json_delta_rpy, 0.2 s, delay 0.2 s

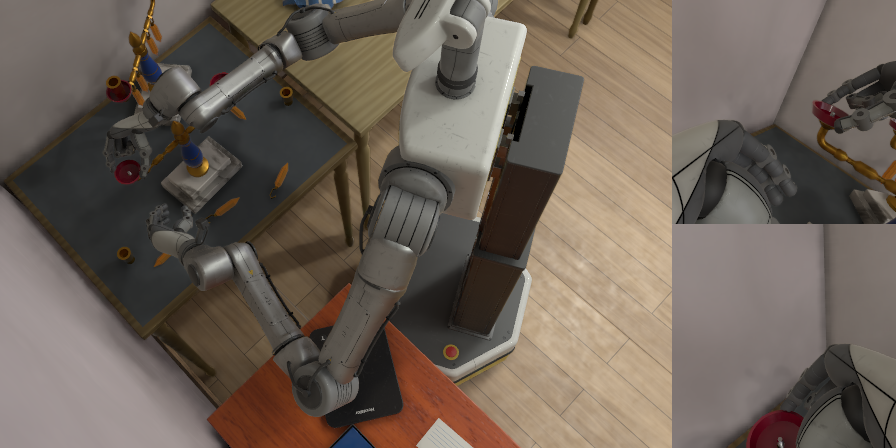R 729 186 272, -4 66 -75, 100 5 -1, 35, tips 13 15 134, 16 84 136, 7 48 68, -11 47 60. L 622 223 192, 29 -79 -54, -94 -34 0, 29, tips 15 -28 134, 24 -73 136, 7 -74 136, -11 -75 132. Base. Camera -29 705 1702, 17 -34 -92, -95 -31 -7

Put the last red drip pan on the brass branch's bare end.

{"right": {"position": {"x": -1.0, "y": 0.1, "z": -0.1}, "grip": 0.35}, "left": {"position": {"x": 18.5, "y": 12.4, "z": -13.8}, "rotation": {"roll": 7.4, "pitch": 2.1, "yaw": -0.7}, "grip": 0.43}}
